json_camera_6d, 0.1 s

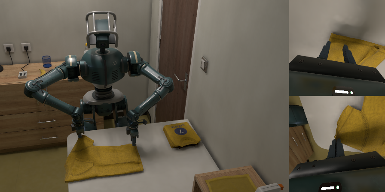R -425 260 1924, -9 73 68, 38 66 -65, 2. L -73 300 1918, -2 85 52, 24 51 -83, 39. Base. Camera 2077, 3 -86 -51
{"right": {"position": [-0.425, 0.260, 1.924], "rotation": [0.921, -0.202, 0.334, 0.381, 0.656, -0.652], "gripper": 0.002}, "left": {"position": [-0.073, 0.300, 1.918], "rotation": [0.970, -0.111, 0.217, 0.243, 0.508, -0.826], "gripper": 0.039}, "base": [0.000, 0.000, 0.000]}

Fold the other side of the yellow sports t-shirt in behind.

{"right": {"position": [-0.425, 0.260, 1.924], "rotation": [0.921, -0.202, 0.334, 0.380, 0.657, -0.651], "gripper": 0.000}, "left": {"position": [-0.074, 0.299, 1.921], "rotation": [0.970, -0.110, 0.217, 0.243, 0.508, -0.826], "gripper": 0.039}, "base": [0.000, 0.000, 0.000]}
